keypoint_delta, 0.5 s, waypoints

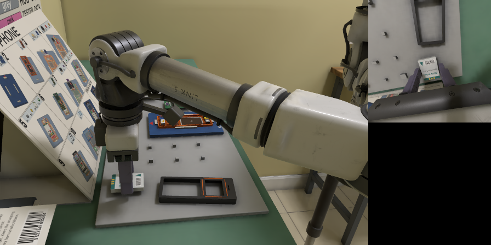R -93 348 434, 0 100 0, 13 0 -99, 46. Camera 381, 1 47 88, 100 -3 0

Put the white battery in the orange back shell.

R502489504501500492499500507
